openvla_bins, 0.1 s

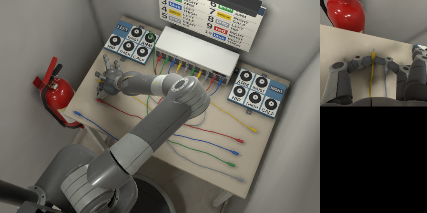R -266 -114 1601, -57 -9 82, 36 -92 15, 4, tips 0 -16 158, 30 109 169, 0 12 160, -30 110 168. Base. Camera 1470, -3 -36 -93

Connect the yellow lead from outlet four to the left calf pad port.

133 119 116 135 136 117 0 128 126 130 128 126 129 128 132 131 128 126 129 128 128 128
